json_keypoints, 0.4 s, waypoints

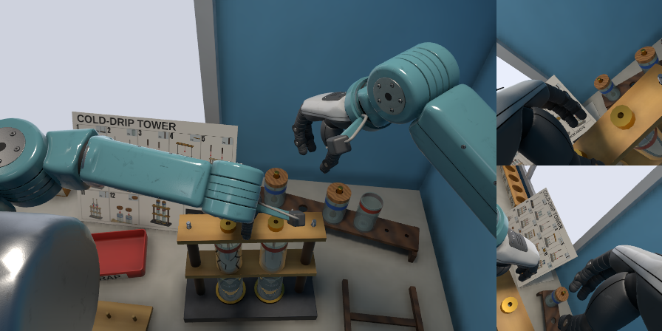R 450 -276 461, 0 0 -100, 82 58 0, 31, tips 15 24 124, 24 70 125, 7 70 126. L 424 -173 320, 0 0 -100, -100 -8 0, 57, tips 15 -11 125, 24 -83 126, 6 -83 125. Base. Camera 15 -220 894, 68 8 -73, 12 -99 1
{"right": {"points": [449.4, -276.4, 581.4, 429.2, -290.9, 461.4, 470.6, -261.8, 461.5], "thumb": [14.8, 24.1, 124.3], "index": [23.7, 69.7, 125.1], "middle": [6.7, 69.7, 125.6]}, "left": {"points": [423.8, -173.1, 440.2, 385.3, -176.4, 320.2, 462.1, -170.0, 320.1], "thumb": [14.7, -10.7, 124.8], "index": [24.2, -82.9, 125.8], "middle": [6.4, -82.8, 125.5]}, "base": [0.0, 0.0, 0.000]}

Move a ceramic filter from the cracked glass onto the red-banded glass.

{"right": {"points": [449.7, -276.2, 581.2, 429.2, -290.9, 461.1, 471.1, -261.3, 461.3], "thumb": [14.6, 24.2, 124.3], "index": [23.8, 69.4, 125.1], "middle": [6.7, 69.6, 125.6]}, "left": {"points": [424.2, -180.5, 437.4, 380.2, -186.6, 317.4, 468.2, -174.2, 317.4], "thumb": [14.7, -5.3, 124.8], "index": [24.2, -88.4, 125.8], "middle": [6.4, -88.5, 125.5]}, "base": [-0.3, -0.1, 0.000]}
